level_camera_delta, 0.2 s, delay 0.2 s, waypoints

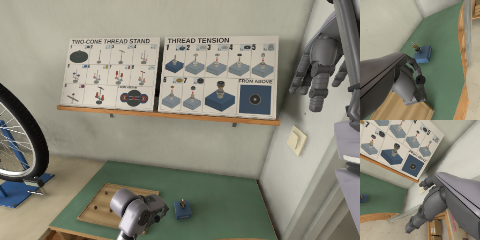R 239 77 273, 0 100 0, 43 0 90, 96, tips 15 -12 123, 26 105 124, 5 106 125, -16 106 122, -40 102 103. L -96 647 389, 0 100 0, -70 0 -72, 10, tips 15 -27 108, 22 -61 110, 5 -44 64, -12 -42 57, -28 -39 52. Base. Head 25 25. Camera 688, 0 43 91, 100 0 0

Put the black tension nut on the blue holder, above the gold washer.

R500500500 L554443532500510500490t501494498i500507497m500499499r500498499l500500500 B500500500 E500501
